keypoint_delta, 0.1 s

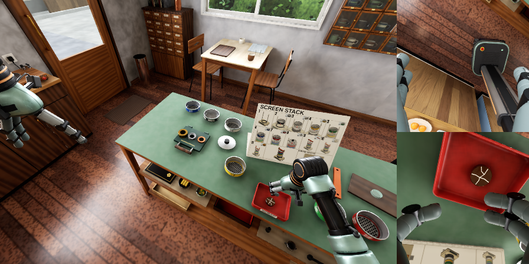R 360 687 298, 6 99 9, -99 5 11, 48, tips 0 -33 130, 12 32 131, -12 32 131. L -367 311 272, 0 100 0, 100 0 2, 126, tips 0 75 145, 12 -74 147, -12 -74 147. Base. Camera 782, 0 72 69, 100 0 0

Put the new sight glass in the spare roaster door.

R536497489521489530512499526t500500500i500500500m500500500 L500500499501499501501499501
